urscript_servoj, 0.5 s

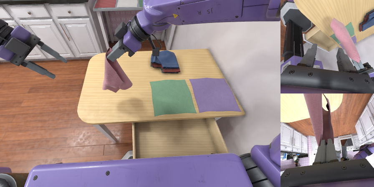R joints 156 9 37 100 39 -50 -63, 461 79 1151, 3 72 -69, -100 4 0, 5. L joints 87 75 122 108 87 122 45, 415 262 1150, -5 -56 -83, 68 -62 38, 55. Torso joints 731. Base. Head -3 58. Camera 119 -3 1433, 53 -3 -85, -5 -100 0
servoj([2.7183, 0.1648, 0.6516, 1.7458, 0.6815, -0.8686, -1.0986]) # right
rq_move(241) # right
servoj([1.5248, 1.3137, 2.1360, 1.8794, 1.5139, 2.1318, 0.7782]) # left
rq_move(106) # left
set_torso([0.731])
set_base([0.000, 0.000, 0.0000])
set_head([-0.0540, 1.0116])

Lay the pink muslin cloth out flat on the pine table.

servoj([2.8022, 0.0542, 0.6089, 1.6183, 0.6417, -1.1173, -0.8674]) # right
rq_move(249) # right
servoj([1.3233, 1.4020, 2.0894, 1.8453, 1.8294, 1.8519, 0.9568]) # left
